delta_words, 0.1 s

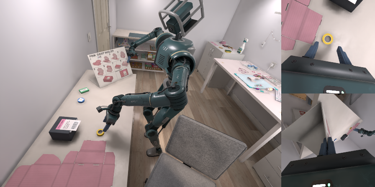R -82 603 1329, -22 62 -75, 65 -48 -59, 3. L -153 658 516, -41 91 -8, -19 0 98, 61. Base. Camera 1551, 6 61 79, 100 -10 0

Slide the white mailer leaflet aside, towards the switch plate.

R left 13 down 1 near 4 tipaway 1 cw 9 tipleft 1 close 3 L right 0 B500500500
